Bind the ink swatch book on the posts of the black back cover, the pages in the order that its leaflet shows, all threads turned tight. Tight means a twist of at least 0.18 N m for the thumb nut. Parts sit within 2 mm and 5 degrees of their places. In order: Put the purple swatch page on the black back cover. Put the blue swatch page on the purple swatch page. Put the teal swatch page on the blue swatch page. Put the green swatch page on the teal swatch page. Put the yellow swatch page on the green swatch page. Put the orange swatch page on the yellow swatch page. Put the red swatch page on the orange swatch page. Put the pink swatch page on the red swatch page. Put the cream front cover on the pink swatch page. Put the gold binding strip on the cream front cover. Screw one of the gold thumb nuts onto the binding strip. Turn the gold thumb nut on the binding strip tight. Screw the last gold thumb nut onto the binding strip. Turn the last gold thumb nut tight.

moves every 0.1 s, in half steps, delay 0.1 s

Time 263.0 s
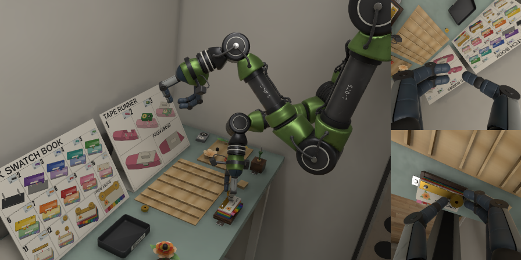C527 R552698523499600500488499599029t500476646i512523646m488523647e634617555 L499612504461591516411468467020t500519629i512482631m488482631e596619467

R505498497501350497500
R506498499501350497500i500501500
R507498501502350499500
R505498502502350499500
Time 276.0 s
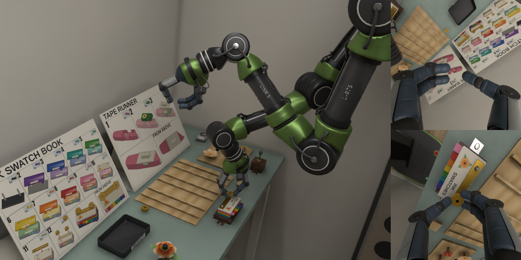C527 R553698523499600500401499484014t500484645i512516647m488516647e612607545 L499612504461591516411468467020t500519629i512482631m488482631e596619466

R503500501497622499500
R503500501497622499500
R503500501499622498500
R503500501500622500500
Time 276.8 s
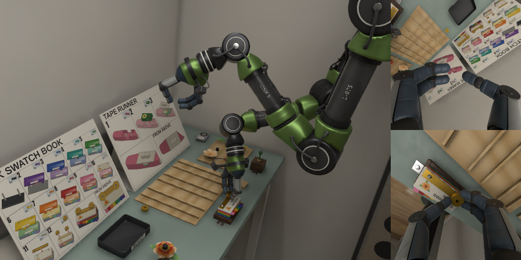C527 R553698522501600500476500597014t500484645i512516647m488516647e629616555 L499612504461591516411468467020t500519629i512482631m488482631e596619466

R501500502499622503500
R501500502501622502500
R503500501499620503500t500513495m500488495
R503500501499608503500
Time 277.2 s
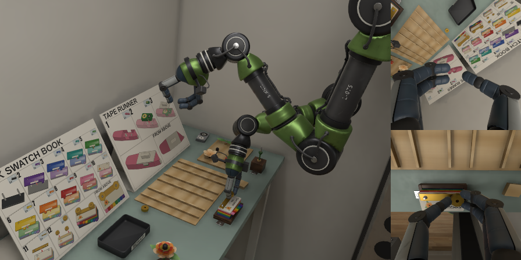C527 R552698523501600500545500589014t500484645i512516647m488516647e641618556 L499612504461591516411468467020t500519629i512482631m488482631e596619467

R503500501499590503500t500510496i500492497m500491497
R500498500501560502500t500504499i500497499m500497499
R502498499501532502500t500499500i500501500m500501500
Rt500498500i500502500m500502500
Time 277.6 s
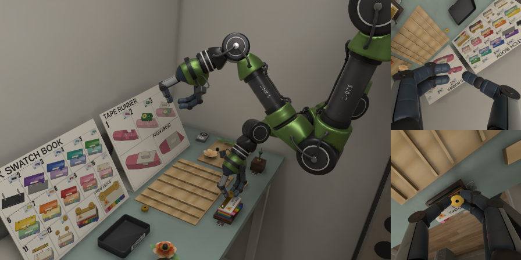C527 R552698523501600499585500553015t500484645i512517647m488516647e647619557 L499612504461591516411468467020t500519629i512482631m488482631e596619467

R503498501501498502500t500497500i500503500m500503500
R503496501501468502500t500497500i500504500m500504500
R503496501503434501500t500494500i500506500m500506500
R503496501501400502500i500504500
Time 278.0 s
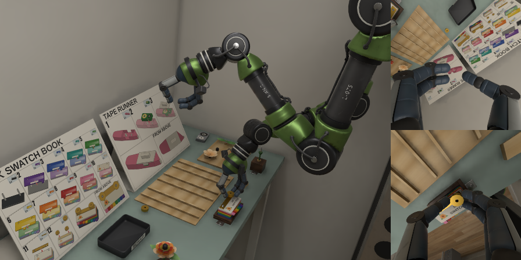C527 R552698523500600499587500549021t500481645i512520647m488519647e647619557 L499612504461591516411468467020t500519629i512482631m488482631e596619467

R502498499501380502500i500502500
R502498499498366501500m500501500
R501496497498358501500
R501496497498352501500
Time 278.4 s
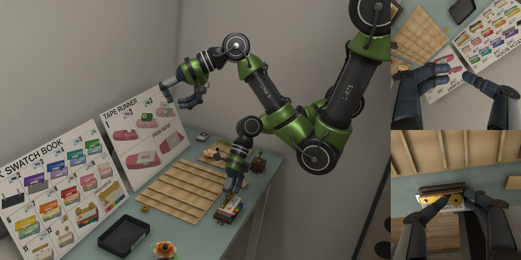C527 R553698523500600501539499592031t500475645i512524647m488524647e641618556 L499612504461591516411468467020t500519629i512482631m488482631e596619467

R502498499500350500500
R503498501500350500500
R504498503501350497500
R504498503501350497500
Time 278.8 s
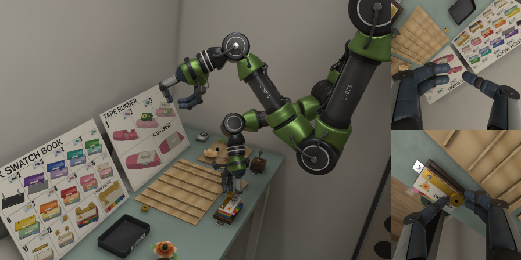C527 R553698523498600500457499590031t500475645i512524647m488524647e627615554 L499612504461591516411468467020t500519629i512482631m488482631e596619467

R504498503502350499500
R505498502502350499500
R504496503503350498500
R504496503504350500500
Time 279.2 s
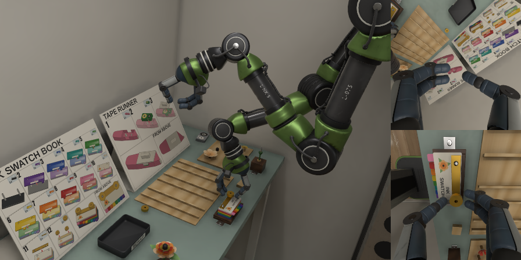C527 R553698523498600498404499527031t500475645i512524647m488524647e614609549 L499612504461591516411468467020t500519629i512482631m488482631e596619466

R502496503504350500500
R502498503503350501500
R502498503503350501500
R502500503504350503500
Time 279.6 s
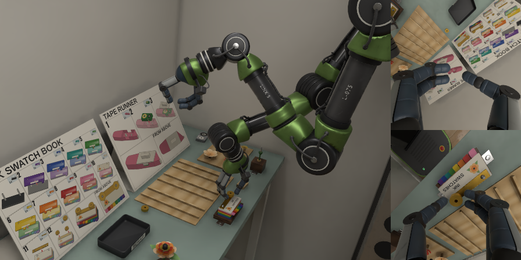C527 R553698523500600498417499444031t500475645i512524647m488524647e613607543 L499612504461591516411468467020t500519629i512482631m488482631e596619466

R502498503504350503500
R502498503504350503500
R501498502502350503500
R501498502502350503500
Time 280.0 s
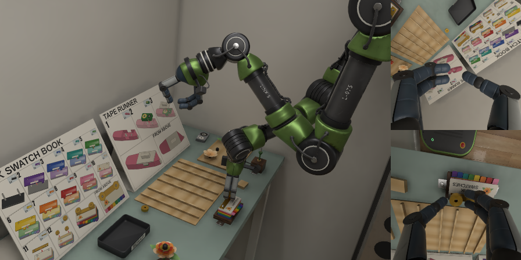C527 R553698523501600498488498401031t500475645i512524647m488524647e623612543 L499612504461591516411468467020t500519629i512482631m488482631e596619466

R498498501500350504500
R500498500500350504500
R500498500500350504500
R500498500500364504500
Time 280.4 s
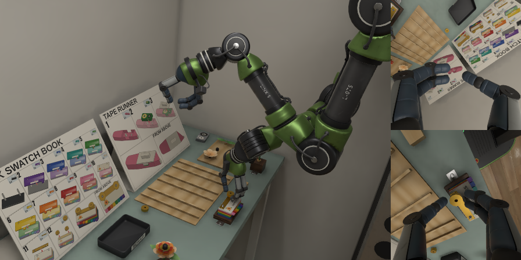C527 R553698523502600499567498426031t500475645i512524647m488524647e637617549 L499612504461591516411468467020t500519629i512482631m488482631e596619467

R498498501498382505500
R499498498498420505500
R499498498498456505500
hold
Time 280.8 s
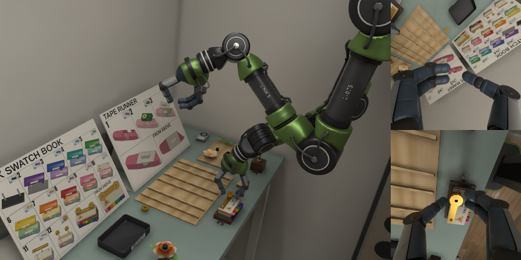C527 R553698523501600500599499487031t500475645i512524647m488524647e645619555 L499612504461591516411468467020t500519629i512482631m488482631e596619467

R500498500
hold
hold
Rt500507500i500493500m500493500
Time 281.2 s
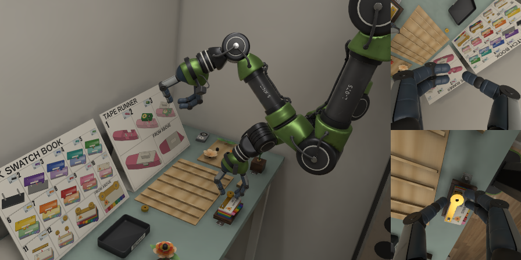C527 R552698523500600500600500494031t500475645i512524647m488524647e646619555 L499612504461591516411468467020t500519629i512482631m488482631e596619467

R504500503500502500500t500512500i500488500m500487500
Rt500507500i500494500m500494500
Rt500504499i500497499m500496499
Rt500508496i500494497m500494497
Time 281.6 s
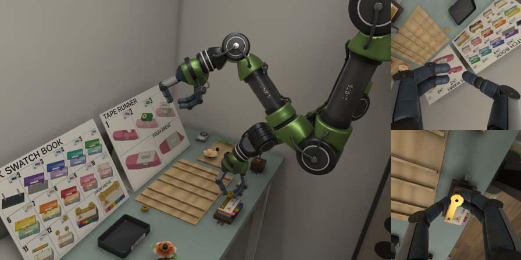C527 R552698523500600500600500493017t500483646i512517647m488517647e646619555 L499612504461591516411468467020t500519629i512482631m488482631e596619467

R501500502500506500500t500513494i500490496m500490495
R501500502500526500500
R503500501500554500500t500513495i500490497m500489496
R503500501500586500500
R503498501500610500500
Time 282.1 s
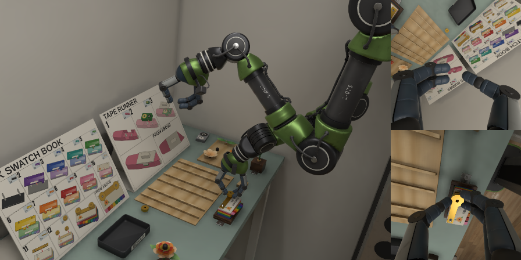C527 R552698523500600500598500481014t500484644i512516646m488516646e645619555 L499612504461591516411468467020t500519629i512482631m488482631e596619467

R503498501500622500500
R503498501500628500500
R503498501502630499500
R503498501502630499500
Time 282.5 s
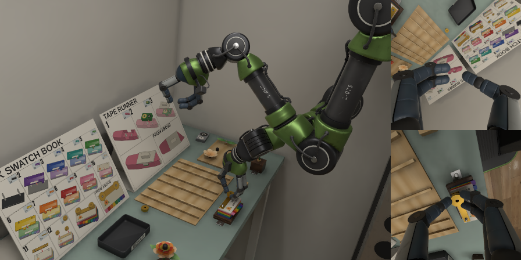C527 R552698524500600499567499425014t500484645i512515646m488516646e637617550 L499612504461591516411468467020t500519629i512482631m488482631e596619467

R503498501502630499500
R502500499500630500500
R503500498499630498500
R503498498499630498500
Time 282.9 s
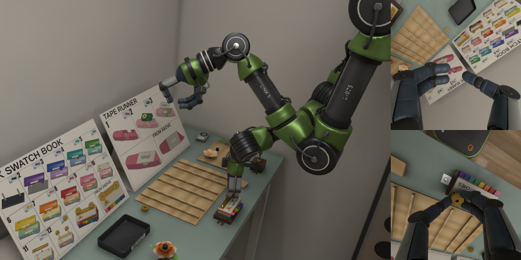C527 R553698524499600500498499400014t500484645i512515646m488516646e625613544 L499612504461591516411468467020t500519629i512482631m488482631e596619467

R503498498499630498500
R502498499499630498500
R502498499498630497500
R502500499498630497500
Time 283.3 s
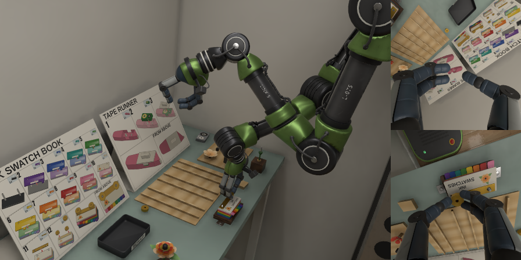C527 R553698523499600500438499422014t500484645i512515646m488516646e615608542 L499612504461591516411468467020t500519629i512482631m488482631e596619467

R503500498496630497500
R503500498497630499500
R502500499497632499500
R502500499497632499500
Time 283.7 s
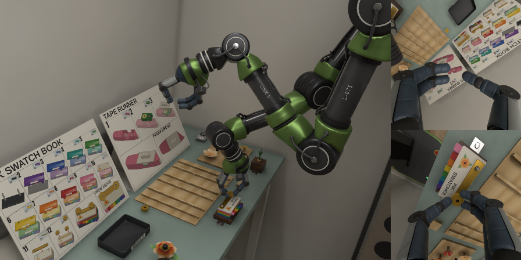C527 R553698523500600501401500484014t500484645i512516646m488516646e611607545 L499612504461591516411468467020t500519629i512482631m488482631e596619466

R502500499498632501500
R502500499498632501500
R502500499497632502500
R500500500497632502500
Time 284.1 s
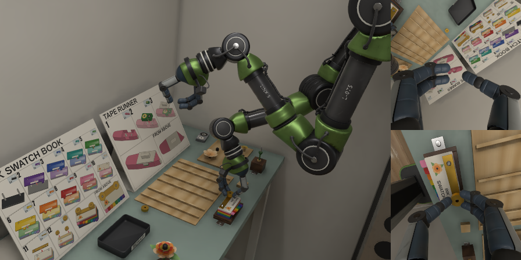C527 R553698523500600501422499563014t500484645i512516646m488516646e618611551 L499612504461591516411468467020t500519629i512482631m488482631e596619466

R500500500497632502500
R500500500497632502500
R500500500497632502500
R503500501499632503500
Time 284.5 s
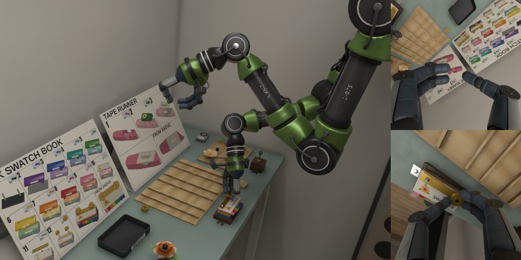C527 R553698523501600501486499599014t500484645i512516646m488516646e631616555 L499612504461591516411468467020t500519629i512482631m488482631e596619466

R503500501499630503500
R503500501499628503500
R503500501497616504500
R502500499497598504500t500509497i500492497m500493498
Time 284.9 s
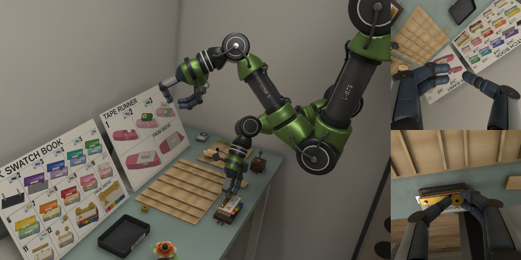C527 R552698523502600501557498582014t500484645i512515646m488515646e642618556 L499612504461591516411468467020t500519629i512482631m488482631e596619467

R502500499497566504500t500503499i500497499m500498499
R502498499499536503500t500499500i500501500m500501500
Rt500498500i500503500m500502500
R502498499501498502500t500497500i500504500m500503500
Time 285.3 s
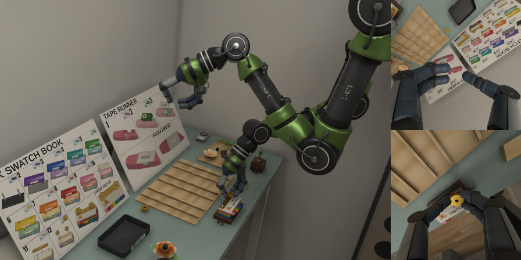C527 R552698523501600499587500549016t500483645i512516646m488516646e647619557 L499612504461591516411468467020t500519629i512482631m488482631e596619467

R502496499501470502500t500497500i500505500m500504500
R503496501501438502500t500495500i500506500m500505500
R503496501501402502500i500504500m500504500
R502496499498380501500m500503500
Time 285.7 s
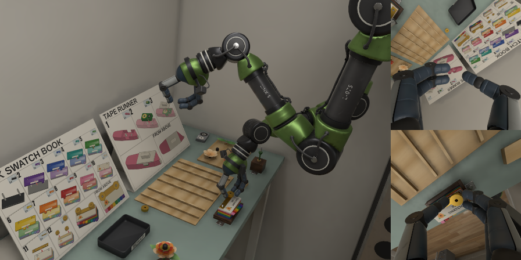C527 R553698523501600500580499560025t500479645i512521646m488520646e646619557 L499612504461591516411468467020t500519629i512482631m488482631e596619467

R501496497498366501500
R498496497498360501500
R499496498498356501500
R502498499497354499500t500499500
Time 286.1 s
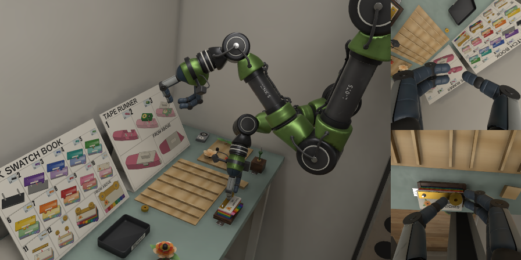C527 R553698523500600501521499598030t500476645i512523646m488523646e638618556 L499612505461591516411468467020t500519629i512482631m488482631e596619467

R503498501499354498500
R504498503499356498500
R504496503502356499500
R504496503502356499500
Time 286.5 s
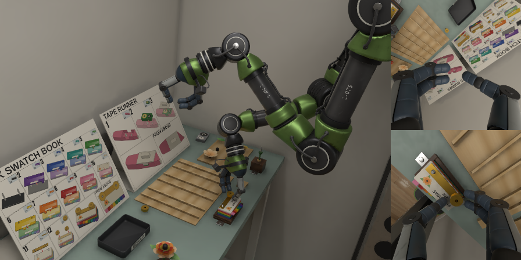C527 R553698523499600500451500587031t500475645i512523646m488523646e623614553 L499612504461591516411468467020t500519629i512482631m488482631e596619467

R504496503502354499500
R504498503503356498500
R504498503503356498500
R504498503504356500500
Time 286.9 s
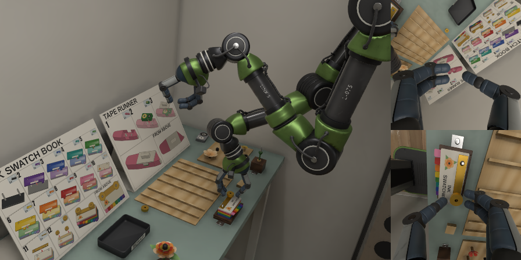C527 R553698523499600499401499512031t500475645i512523646m488523646e613609548 L499612504461591516411468467020t500519629i512482631m488482631e596619466

R501496502503354501500
R501498502503354501500
R501498502503354501500
R502500503503356501500
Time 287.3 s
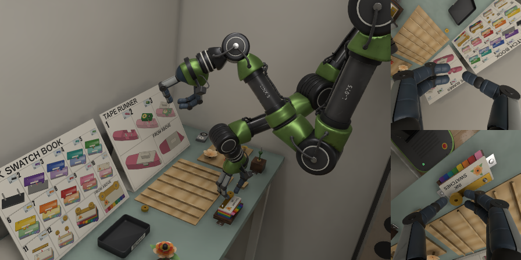C527 R553698523500600499424499435031t500475645i512523646m488523646e614608542 L499612504461591516411468467020t500519629i512482631m488482631e596619466

R501498502501356502500
R501498502501356502500
R501498502502356503500
R501498502502354503500
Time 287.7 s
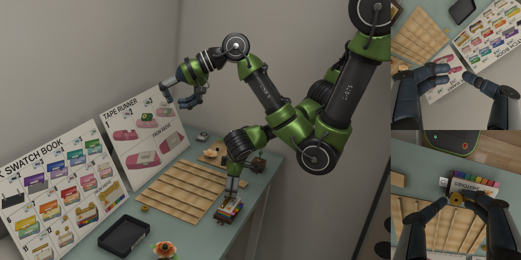C527 R553698523501600499496499400031t500475645i512523646m488523646e624613543 L499612504461591516411468467020t500519629i512482631m488482631e596619467

R501498502500354504500
R500498500499354503500
R502498499499358503500
R501498497499362503500
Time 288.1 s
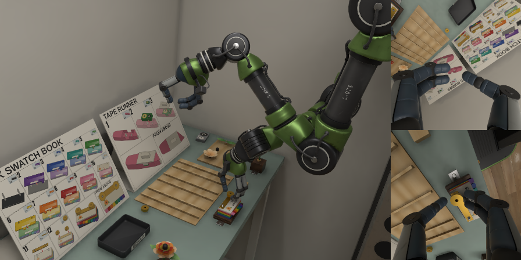C527 R553698524502600500564499423031t500475645i512523646m488523646e638617550 L499612504461591516411468467020t500519629i512482631m488482631e596619467

R501498497497374504500
R499498498496390505500
R497498499497422506500
hold
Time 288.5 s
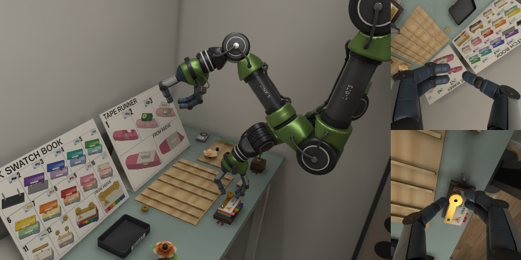C527 R553698523502600500600498498031t500475645i512523646m488523646e646619555 L499612504461591516411468467020t500519629i512482631m488482631e596619467

R500498500499484503500
hold
hold
hold
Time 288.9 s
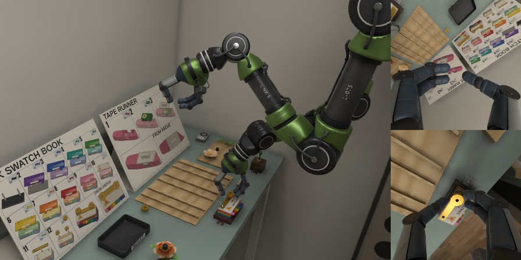C527 R552698523500600500599500516031t500475645i512523646m488523646e647619556 L499612504461591516411468467020t500519629i512482631m488482631e596619467

R502500499500502500500t500506500i500494500m500494500
R502502499t500511500i500489500m500488500
R502502499500502500500t500511500i500489500
Rt500502499i500498499m500498499
Rt500508496i500493497m500494497
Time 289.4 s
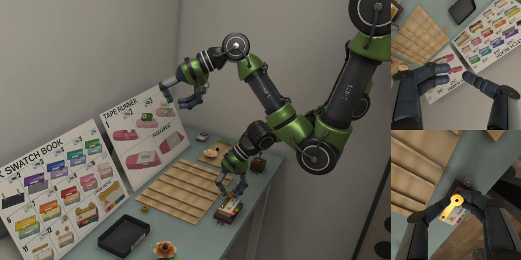C527 R552698523500600500599500515017t500482646i512517647m488517647e647619556 L499612504461591516411468467020t500519629i512482631m488482631e596619467

Rt500516492i500487494m500487494
Rt500519491i500485494m500485494
R502498499500504500500t500520491i500483494m500484494
R503498501500520500500
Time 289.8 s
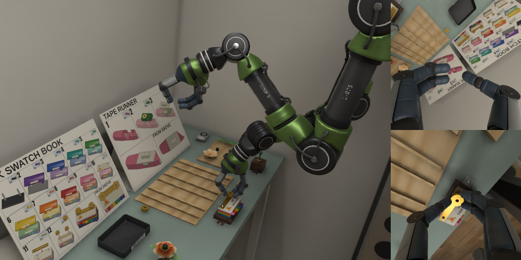C527 R552698523500600500599500515016t500483644i512516646m488516646e647619556 L499612504461591516411468467020t500519629i512482631m488482631e596619467

R503500501500540500500
R503500501500562500500
R503500501501580502500
R503500501501590502500
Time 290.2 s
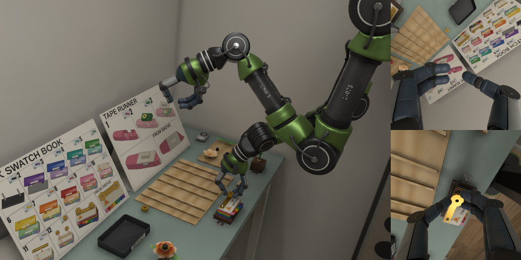C527 R552698523501600500600499492015t500484644i512516646m488516646e646619555 L499612504461591516411468467020t500519629i512482631m488482631e596619467

R503500501501596502500
R503500501501596502500
R503498501500598500500
R503498501500598500500
